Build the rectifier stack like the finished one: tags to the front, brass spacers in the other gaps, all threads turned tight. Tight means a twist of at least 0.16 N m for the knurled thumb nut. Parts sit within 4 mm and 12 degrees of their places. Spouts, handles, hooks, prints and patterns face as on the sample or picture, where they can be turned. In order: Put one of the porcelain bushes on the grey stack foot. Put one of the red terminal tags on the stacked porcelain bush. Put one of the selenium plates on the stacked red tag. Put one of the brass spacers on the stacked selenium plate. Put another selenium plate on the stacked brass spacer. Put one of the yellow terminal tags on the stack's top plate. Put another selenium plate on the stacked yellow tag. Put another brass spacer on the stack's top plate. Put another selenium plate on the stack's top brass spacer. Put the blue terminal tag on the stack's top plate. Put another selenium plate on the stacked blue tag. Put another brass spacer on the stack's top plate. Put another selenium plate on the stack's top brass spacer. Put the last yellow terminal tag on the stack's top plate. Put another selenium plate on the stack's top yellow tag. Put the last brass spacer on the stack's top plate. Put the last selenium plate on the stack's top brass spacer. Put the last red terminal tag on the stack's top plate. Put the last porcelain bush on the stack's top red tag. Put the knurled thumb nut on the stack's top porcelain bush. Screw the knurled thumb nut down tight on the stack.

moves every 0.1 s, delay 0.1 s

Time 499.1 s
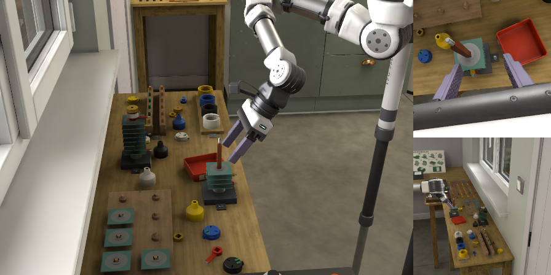C529 R511661518443581490482500598068e537583609

R486505554500484499500e558481556
R485505554500484499500e559490549
R485505554500483499500e559500543
R485505553500483498500e554504535
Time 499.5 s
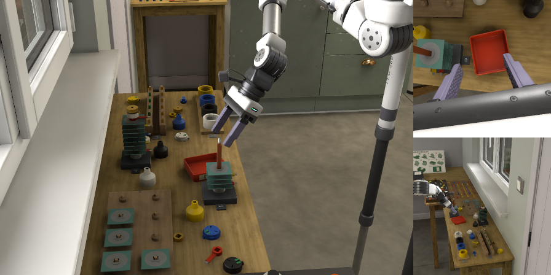C529 R506663539447582478461500592068e559576631

R485505553500483498500e547498525
R485505553501483499489e539498518
R485505553501483500500e532498513
R486505552501484500500e529520516
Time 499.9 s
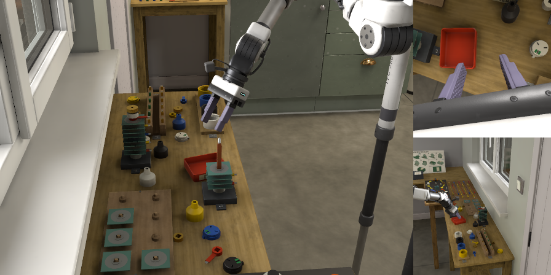C529 R500665561456583467441500581052e579576643

R485504553501484500500e528535518
R486505552501483499494e522545516
R486505553501482499500
R486505552501482500500
